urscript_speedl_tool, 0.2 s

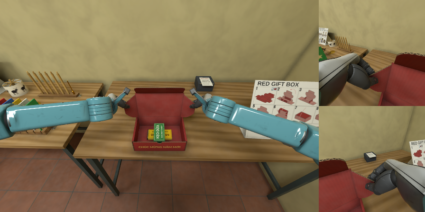R 156 403 452, -45 76 47, 71 0 70, 0, tips 16 39 124, 24 50 125, 4 52 125. L -152 403 453, 46 76 46, 71 0 -70, 0, tips 15 -38 123, 20 -50 124, 5 -51 126. Base. Head 0 42. Camera 592, 0 67 74, 100 0 0

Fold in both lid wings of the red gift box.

speedl(in_tool([-0.018, -0.087, -0.001, -0.34, 0.12, 0.39]), a=5) # right
rq_move(255) # right
set_thumb([-0.003, -0.026, 0.015]) # right
set_index([-0.002, 0.019, 0.014]) # right
set_middle([0.000, 0.005, 0.005]) # right
speedl(in_tool([-0.019, 0.087, -0.002, 0.35, 0.12, -0.40]), a=5) # left
rq_move(255) # left
set_thumb([-0.004, 0.025, 0.010]) # left
set_index([-0.002, -0.021, 0.006]) # left
set_middle([-0.004, -0.005, 0.005]) # left
set_base([0.000, 0.000, 0.00])
set_head([0.00, 0.00])
